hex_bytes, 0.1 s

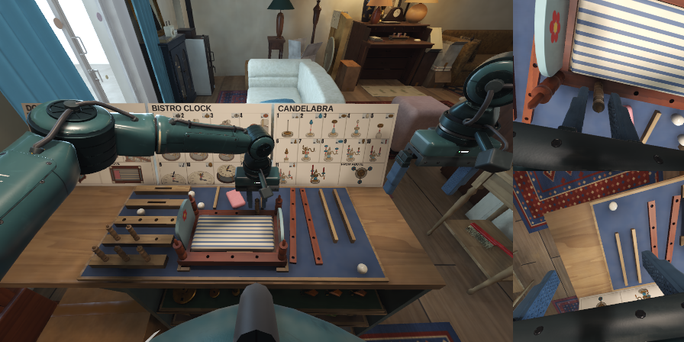R 331 297 288, 1 100 0, -100 1 2, 110. L 2 458 380, 0 100 0, -100 0 0, 28. Base. Head 0 41. Camera 562, 0 66 75, 100 0 0

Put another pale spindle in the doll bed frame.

80080080080080080000081C83370C800800800BFD800800800800800
